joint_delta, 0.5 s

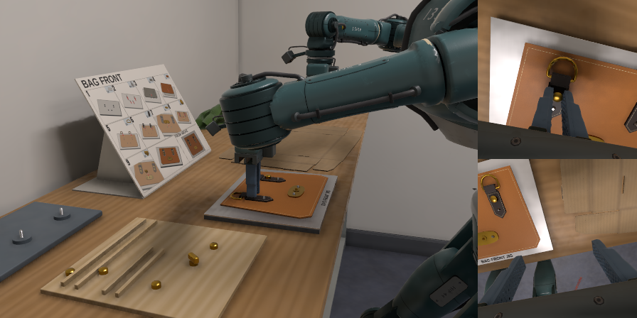R joints 92 71 -85 130 -85 95 -121, 338 -270 167, 0 0 -100, 0 -100 0, 92. L joints 75 11 -88 88 75 -89 77, 433 -21 40, 0 0 -100, 0 -100 0, 13. Torso joints 366. Base. Camera 188 841 371, 29 -91 -28, -95 -30 -1

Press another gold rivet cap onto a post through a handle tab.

R500500500499500500499500 L494499497496493505498487 B500500500
